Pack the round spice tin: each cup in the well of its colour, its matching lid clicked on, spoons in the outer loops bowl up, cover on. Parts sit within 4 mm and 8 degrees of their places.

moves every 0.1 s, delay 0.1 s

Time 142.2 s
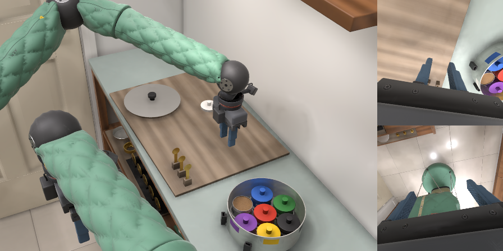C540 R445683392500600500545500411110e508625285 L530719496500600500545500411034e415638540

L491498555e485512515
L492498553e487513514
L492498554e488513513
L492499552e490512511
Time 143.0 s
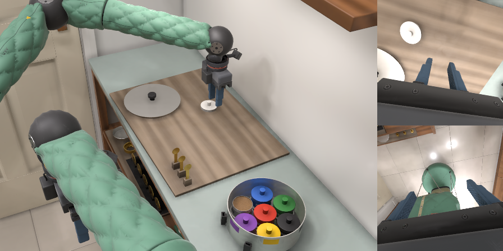C540 R445683392500600500545500411110e508625285 L524719544500600500545500411034e399645553

L493502549e500513505
L494507543e503514504
L496512527
L498514510
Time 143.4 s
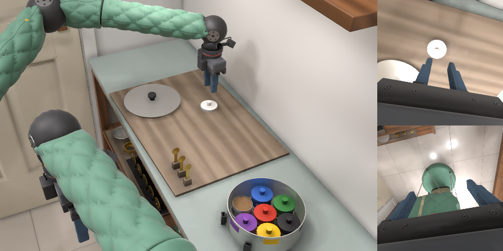C540 R445683393500600500545500411110e508624285 L521723565500600500545500411034e395650556

L499509501
hold
hold
hold
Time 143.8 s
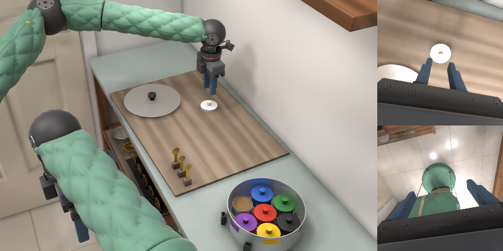C540 R445683393500600500545500411110e508624285 L521726565500600500545500411034e395652557

hold
hold
hold
L500498498
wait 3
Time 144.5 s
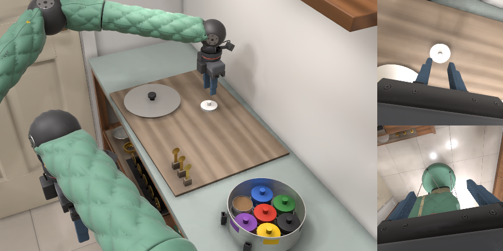C540 R445683393500600500545500411110e508624285 L521726565500600500545500411034e395652557

L499509499
L499520499
L500526499e512514499
L500525499e512512498
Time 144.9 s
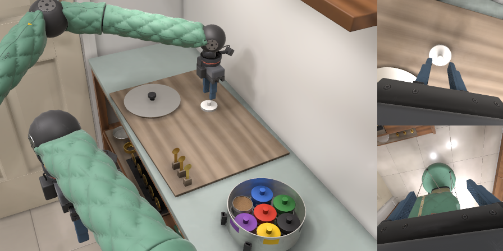C540 R445683392500600500545500411110e508624285 L521732565500600500545500411034e395654557

L499519498
L499515499
L499506499
L499501499
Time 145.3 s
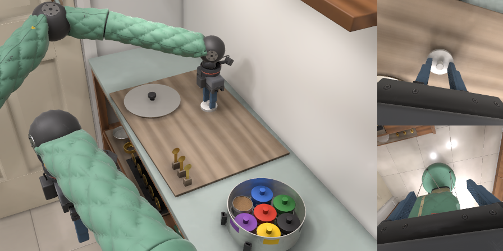C540 R445683393500600500545500411110e508625285 L521740565500600500545500411034e397657558

hold
L500498499500500500466
hold
hold
hold
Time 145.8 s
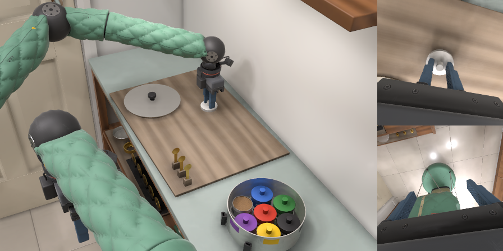C540 R445683393500600500545500411110e508625285 L521741565500600500545500411016e397658558

hold
hold
L499486499
L499473498
L500459495e505487494
